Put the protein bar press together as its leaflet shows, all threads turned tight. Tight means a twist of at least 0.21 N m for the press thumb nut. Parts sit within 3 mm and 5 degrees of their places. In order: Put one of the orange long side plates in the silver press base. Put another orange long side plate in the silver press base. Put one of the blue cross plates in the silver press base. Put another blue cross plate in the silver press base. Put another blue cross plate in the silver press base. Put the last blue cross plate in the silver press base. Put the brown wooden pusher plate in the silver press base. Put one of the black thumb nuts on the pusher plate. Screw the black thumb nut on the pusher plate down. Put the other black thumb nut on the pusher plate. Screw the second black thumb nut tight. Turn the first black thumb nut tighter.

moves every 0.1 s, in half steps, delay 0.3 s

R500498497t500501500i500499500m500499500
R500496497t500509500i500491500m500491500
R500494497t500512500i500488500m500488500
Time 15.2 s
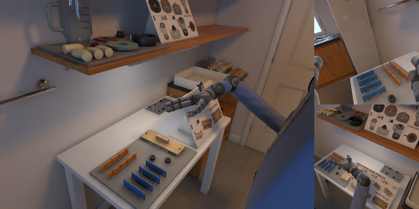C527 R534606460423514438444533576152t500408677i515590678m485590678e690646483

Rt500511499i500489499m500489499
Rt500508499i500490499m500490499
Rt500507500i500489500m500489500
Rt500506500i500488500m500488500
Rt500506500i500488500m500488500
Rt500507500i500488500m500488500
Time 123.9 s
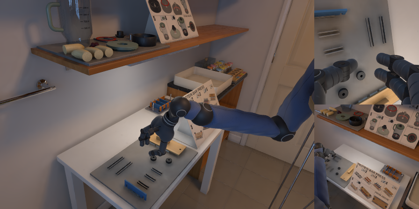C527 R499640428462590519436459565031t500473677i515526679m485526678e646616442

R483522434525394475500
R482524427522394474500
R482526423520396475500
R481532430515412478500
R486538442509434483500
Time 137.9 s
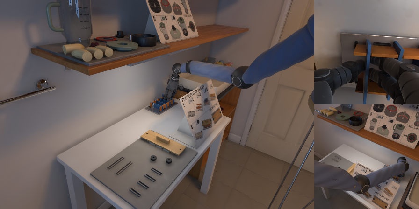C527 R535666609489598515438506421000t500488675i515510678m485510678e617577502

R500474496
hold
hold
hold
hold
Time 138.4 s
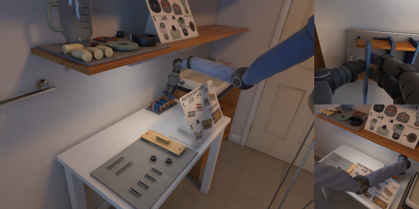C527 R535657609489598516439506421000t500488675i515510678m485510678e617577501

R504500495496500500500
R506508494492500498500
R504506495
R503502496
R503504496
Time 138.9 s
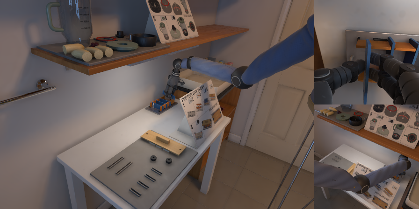C527 R535659609490599513439504421000t500488675i515510678m485510678e615576502

R503506496
R503512496
R503518496
R503522496
R503522496
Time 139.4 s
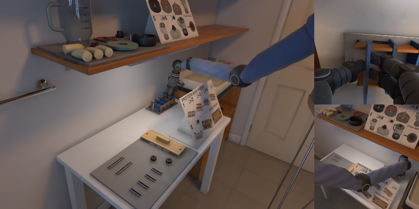C527 R535662609491599512439504421000t500488675i515510678m485510678e615575503

R504522495e490492506
R503528494
R502532495
R502528495
hold
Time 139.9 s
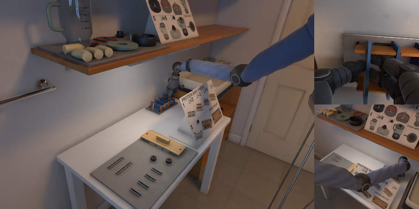C527 R536665609490599513438504421000t500488675i515510678m485510677e615575503

hold
R502510492
R501502493
R502496495
R502492495500498500500
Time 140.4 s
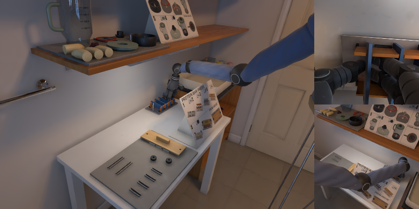C527 R536667609490599512439503421000t500489675i515510678m485510677e615574503

R502492495497498502500
R501494493493498504500
R499494494491498508500
R497494495491498508500
R497494495492498507500
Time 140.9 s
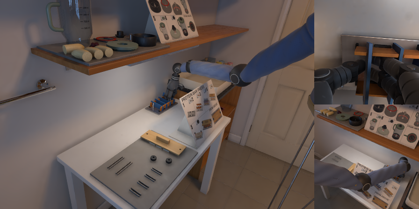C527 R536667609489599510439502421000t500488675i515511679m485510678e615574503

R499494494495498503500
hold
hold
hold
Rt500496499i500499500m500499500
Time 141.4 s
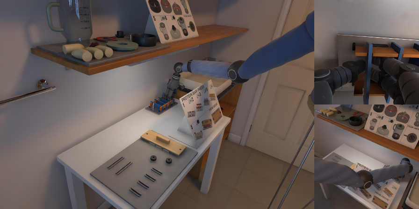C527 R535667608485599504441494420000t500488675i515511679m485511678e612570506

Ri500499500m500499500
Rt500496499i500499500m500499500
Rt500495499
Rt500494500i500500499m500500499
Rt500496501i500500499m500500499
Rt500499501i500501500m500501500
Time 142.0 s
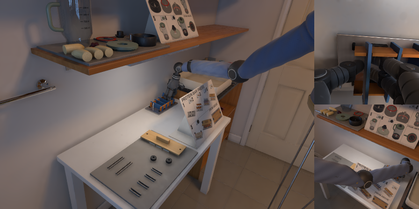C527 R535667608485599504441494420004t500484674i515510679m485510678e612570506

hold
hold
hold
Rm500499500
R500494496
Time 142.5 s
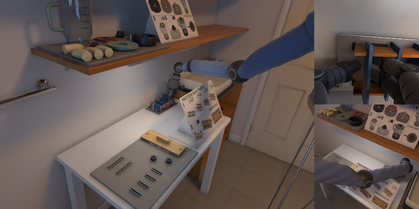C527 R535667609485599504441494420009t500480675i515511679m485511678e612570506

R500490496
R500486496
R501484497i500499500
R501482497
R501478497
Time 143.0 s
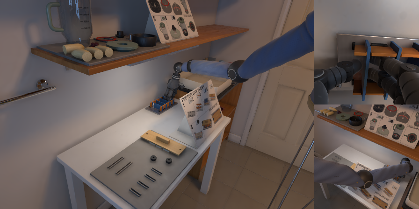C527 R535666609484599504441494420009t500480675i515511679m485511678e612570506

R502476495
R502472495
R500472496
R500476496
R500482496
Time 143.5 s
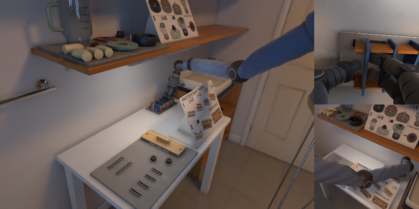C527 R535662609484599504441494420009t500480675i515511679m485511678e612571506

Rt500500501
Rt500499501
hold
R503494496t500499501
R503484496t500496501i500513499m500513500
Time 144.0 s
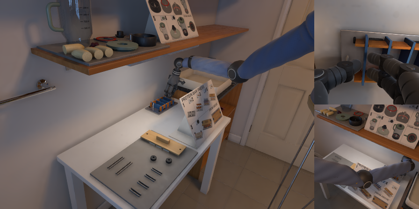C527 R534658609484599504441494420008t500480676i515510679m485510678e612570506

R503466496t500487501i500517499m500519500
R489456488509500504500t500488500i500519499m500520500
R469458474525500507500i500513500
R455464456534500508500
R449462446539500512500
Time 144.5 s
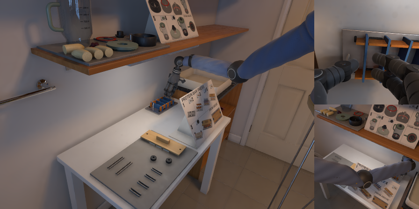C527 R534653608483598506441495420034t500469677i515525678m485526678e612572504

R446462441542498513500e584574437
R445456430546498516500e597566441
R441444416547498519500e618540468
R441438403546498520500e625508501
R442440393540498521500
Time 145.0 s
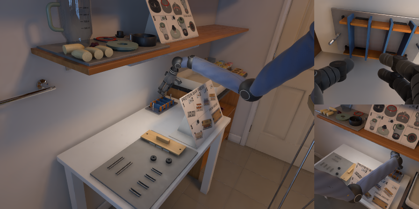C527 R520643596475589539440518422043t500466677i515532678m485532678e630593487

R444448384531496519500
R447458381523496517500
R451470376515496515500
R455478374507496512500e507492512
R462488370500496509500e494504497
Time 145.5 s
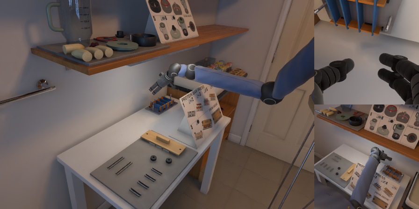C527 R505629570463568563438532429043t500466677i515532678m485532678e654590492

R465494368497496506500e487510489
R473502371494496506500e488516482
R479510369490496503500e485526469
R488520369486496499500e487542448
R497526371481496495500e487556424
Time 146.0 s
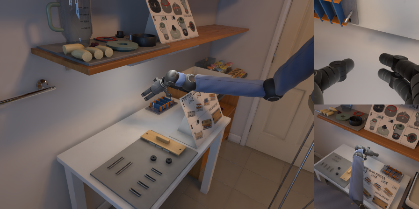C527 R495627537456565562437527427043t500466677i515532678m485532678e653589493

R507536381476496490500e489574391
R513538396476498486500e484584365
R517538412475498484500e476586346
R521536426476498481500e469576343
R528532443478500480500
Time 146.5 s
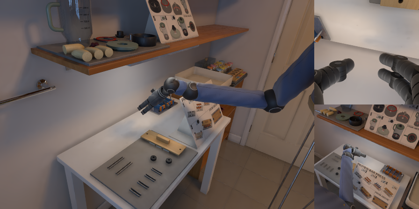C527 R494635506458577549441517421043t500466677i515532678m485532678e650602474

R529534445478500480500
R534532451476502477500
R545528457474502473500e440526376
R551526460472500470500e441514402
R555526462471500468500e443506431
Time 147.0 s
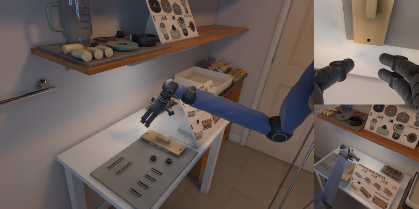C527 R501645489472591530444509418043t500466677i515532678m485532678e640617436

R559522474467502466500e440498451
R557520484471502468500e446496469
R535518492482500480500e467496491
R513518495494500490500e490498506
R503508501
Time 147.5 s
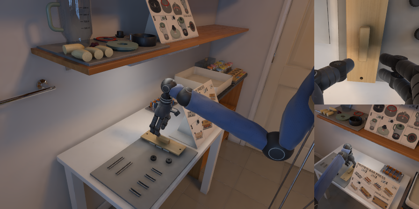C527 R516652481496600503445500416043t500466677i515532678m485532678e626619415

R502500499
hold
hold
hold
hold
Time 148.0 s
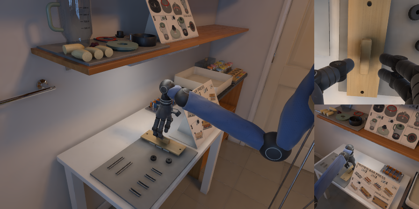C527 R518655480501600500445500416043t500466677i515532678m485532678e626619415

R500498500
R499498503
R500498500
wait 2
R506510499501502502500t500502500i500499500m500498500
R512524498t500505500i500496500m500495500
R511532496
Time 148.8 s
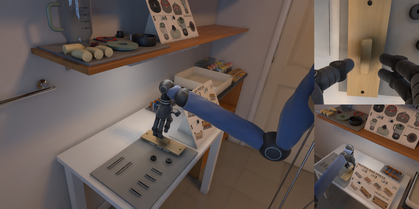C527 R517655481501600500445500416043t500466677i515532678m485532678e625619416

R505528497t500505500i500496500m500495500
R501522497t500505500i500496500m500495500
R499514498t500505500i500496500m500495500
Rt500505500i500496500m500495500
R502498499t500505500i500496500m500495500
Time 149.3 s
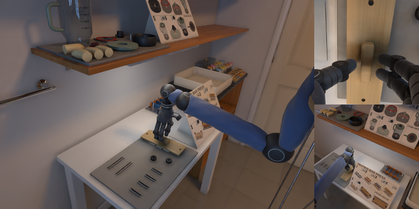C527 R519661481500600500444500417034t500471676i515528678m485527678e628620414

Rt500505500i500496500m500495500
Rt500505500i500496500m500495500
Rt500499500i500496500m500500499
R501494497i500499500m500500499
R501484497t500508497i500495499m500493498
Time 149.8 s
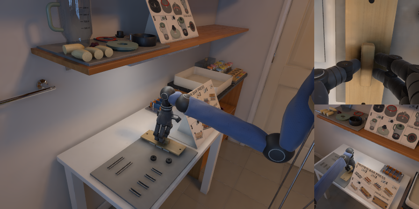C527 R519663481500600500444500417020t500479677i515522678m485521678e628620414

R501470497t500517493i500490496m500487496
R501460497t500523491i500486495m500483495
R501458497t500521491i500486494m500484494
R502468499t500519492
Ri500485494
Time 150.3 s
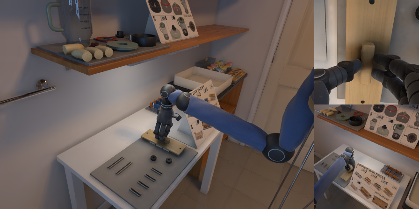C527 R519659480500600500444500417017t500481676i515520678m485519678e628620414

hold
R501496497
R501492497
R495480496504502503500
R485464497507502508500
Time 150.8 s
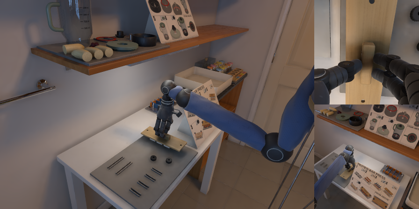C527 R519655481500600500444500417016t500481676i515520678m485519678e627619415

R466446501511500519500
R447434511518498531500
R434434534523500542500
R432440563526502547500
R442450590524512546500
